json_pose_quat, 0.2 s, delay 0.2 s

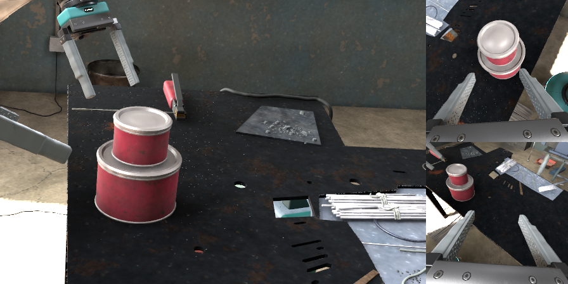R 400 -78 291, 41 72 -55, 87 -48 2, 80. L 307 362 184, 55 -25 -79, -52 -85 -9, 80. Camera 671 -563 551, -17 89 -42, 96 24 13
{"right": {"position": [0.400, -0.078, 0.291], "rotation": [0.233, -0.757, -0.451, -0.411], "gripper": 0.080}, "left": {"position": [0.307, 0.362, 0.184], "rotation": [0.046, 0.908, -0.268, 0.319], "gripper": 0.080}}

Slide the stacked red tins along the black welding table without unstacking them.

{"left": {"position": [0.315, 0.356, 0.175], "rotation": [0.054, 0.912, -0.266, 0.307]}}
